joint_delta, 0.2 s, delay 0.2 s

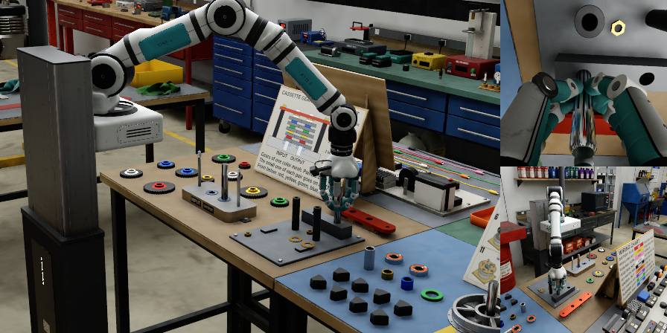R joints 41 57 78 0 45 -80, 539 -411 87, 0 0 -100, 78 63 0, 13, tips 0 -15 146, 14 -5 147, 9 11 147, -8 12 147, -14 -5 147. Torso joints 839. Base. Camera -803 -1834 817, 56 77 -31, 81 -59 2

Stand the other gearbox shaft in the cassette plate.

R500477507500515499487t500520487i473509479m483477479r516477479l527509480 B500500500
